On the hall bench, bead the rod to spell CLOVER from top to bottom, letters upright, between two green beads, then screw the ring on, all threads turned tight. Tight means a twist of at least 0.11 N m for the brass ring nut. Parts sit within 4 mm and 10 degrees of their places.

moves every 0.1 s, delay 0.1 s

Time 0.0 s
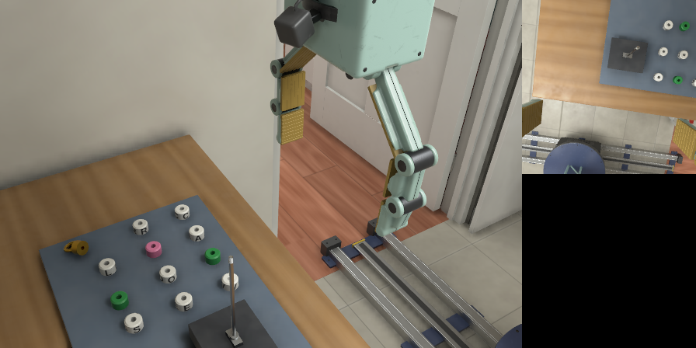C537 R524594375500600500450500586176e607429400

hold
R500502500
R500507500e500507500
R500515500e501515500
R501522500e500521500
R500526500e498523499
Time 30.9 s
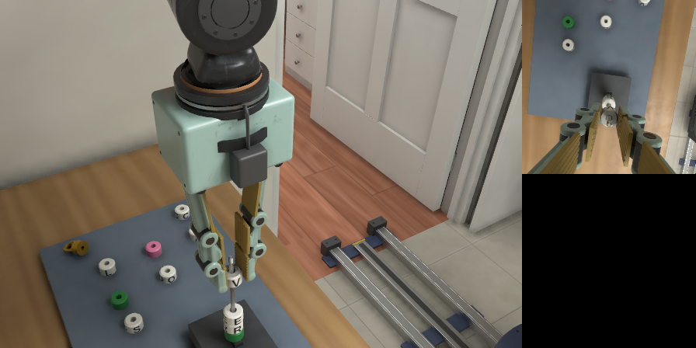C537 R495628369501600500587499549025e587478396

R500525500
R500512501
hold
hold
hold
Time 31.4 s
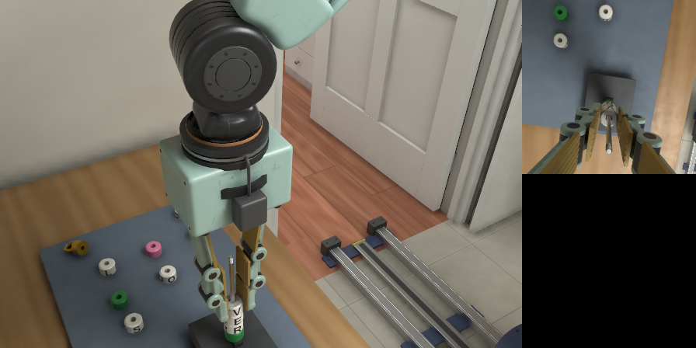C537 R494637369500600500587500549025e585481395

R500500499500500500516
hold
R500500500
hold
hold
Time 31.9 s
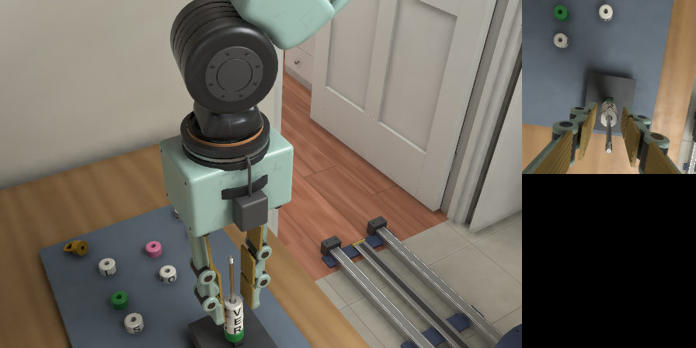C537 R495637369500600500587500549041e585481395

hold
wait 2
R493500512
R485501525
R476504535499499500500
R471508539500497500500
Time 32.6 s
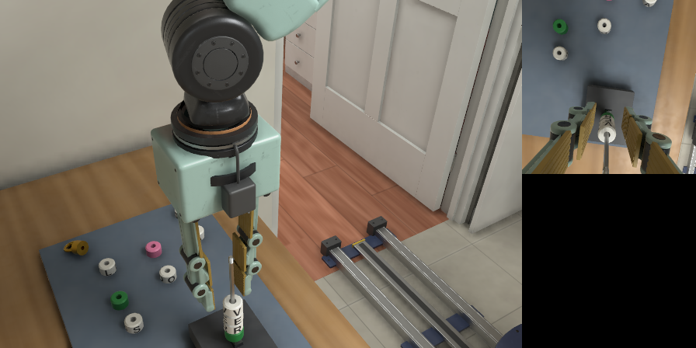C537 R490637376500600500587500550041e583482398

R466512541500496500500
R464515539500496500500
R465518536500496501500
R469521533501496502500
R476520526
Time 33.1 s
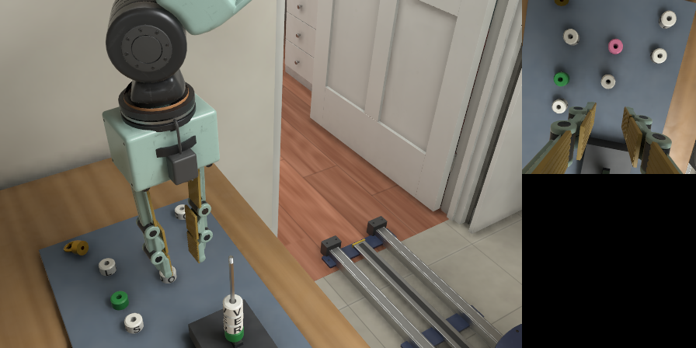C537 R471646398502600499583499556041e569499412

R484518516501499502500
R493511507
R498504502
hold
hold
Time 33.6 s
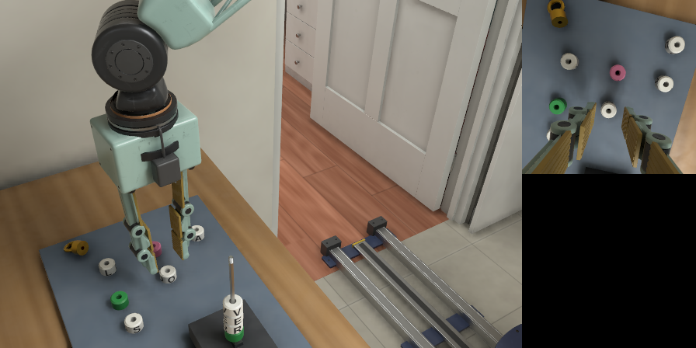C537 R466651403501600500582500557041e565504415

R500510499
R500519499
R500523500
R500518500
R500510500
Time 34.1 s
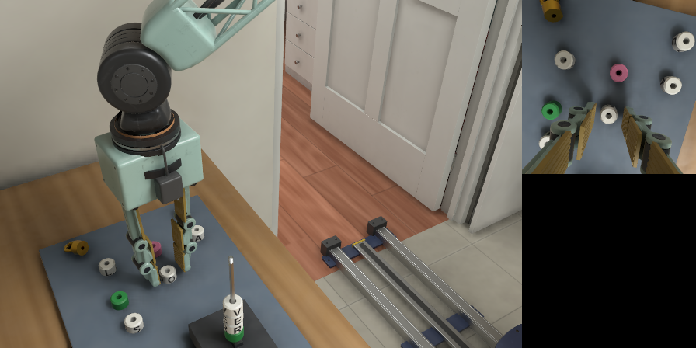C537 R466658403500600500582500557041e564507414

hold
hold
R500499500500500500460
hold
hold
